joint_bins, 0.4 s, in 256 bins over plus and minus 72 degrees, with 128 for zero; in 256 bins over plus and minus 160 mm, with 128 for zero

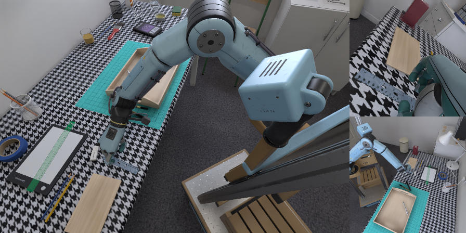R joints -66 45 -7 98 -101 -48 51, 422 558 41, -11 14 -98, -61 77 17, 23, tips 16 20 106, 17 73 108, 6 44 74, -10 40 66, -21 40 59. Torso joints 524. Camera 52 497 729, 52 -27 -81, -46 -89 0

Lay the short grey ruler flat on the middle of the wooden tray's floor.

119 132 123 125 118 136 140 61 128 128 128 128 128 128 128 128 128 128 128 128 128 128 128 128
